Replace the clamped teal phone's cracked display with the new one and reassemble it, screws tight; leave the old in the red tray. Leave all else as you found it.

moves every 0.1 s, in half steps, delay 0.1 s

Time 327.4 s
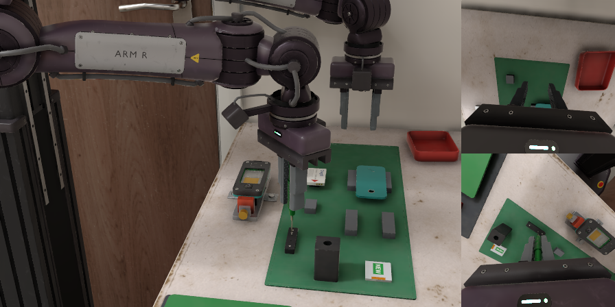C525 R517608436500600500451500587013e429541423 L556610509500600500598500480042e476539537

hold
R498498498
hold
hold
hold
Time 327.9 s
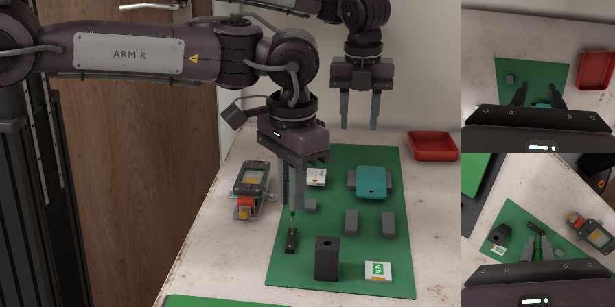C525 R517608436500600500451500587013e429541423 L556610509500600500598500480042e476539537

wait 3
R500500500
R500502500
hold
hold
R498500500
hold
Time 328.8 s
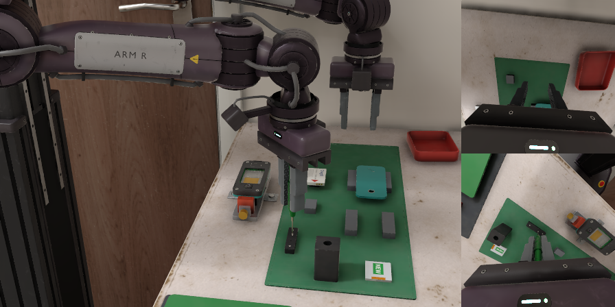C525 R518608436500600500451500587013e429541423 L556610509500600500598500480042e476539537

R498496500
hold
R498500500
R496502500
hold
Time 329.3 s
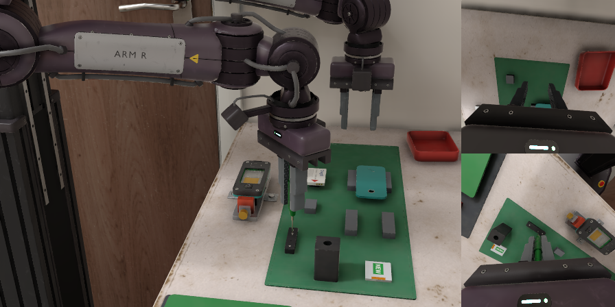C525 R518608436500600500451500587013e429541423 L556610509500600500598500480042e476539537

R498500500
hold
hold
hold
R498498500
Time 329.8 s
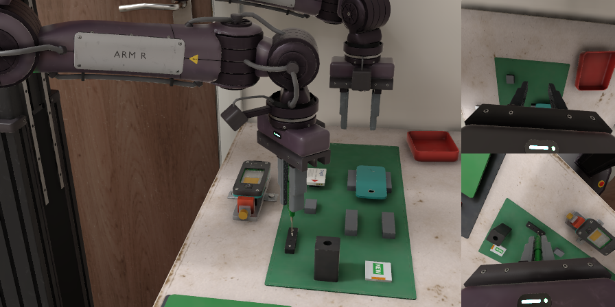C525 R518608437500600500451500587013e429541423 L556610509500600500598500480042e476539537

R498496498
R498498498
R498502498
hold
hold
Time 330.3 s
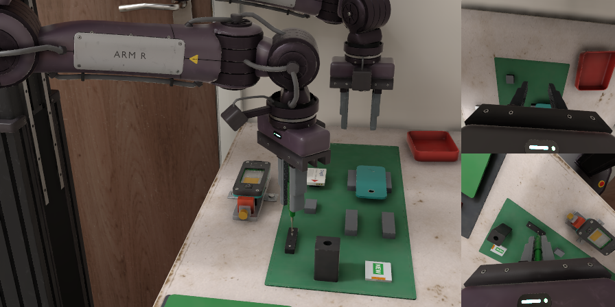C525 R518608436500600500451500587013e429541423 L556610509500600500598500480042e476539537

hold
R498498500
R498496500
R500498500
R500502500
